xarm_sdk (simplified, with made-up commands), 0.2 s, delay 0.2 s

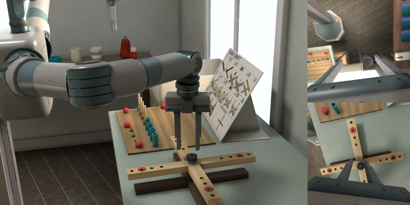R 553 -418 122, 0 0 -100, 95 -32 0, 46. L 424 540 346, 0 0 -100, 0 100 0, 128. Base. Camera 267 -1494 673, 16 93 -34, 98 -18 -4
right.set_servo_cartesian([553.2, -418.3, 122.2, 179.9, 0.1, 71.1])
right.set_gripper_position(302)
left.set_servo_cartesian([424.1, 540.3, 345.7, -180.0, -0.1, -179.9])
left.set_gripper_position(850)
base.move(0.0, 0.0, 0.0)

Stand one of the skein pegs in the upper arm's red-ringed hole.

right.set_servo_cartesian([539.5, -306.8, 131.4, 179.9, 0.3, 75.7])
left.set_servo_cartesian([424.5, 541.1, 344.9, -179.9, 0.0, -179.9])
base.move(-0.1, -0.2, 0.0)
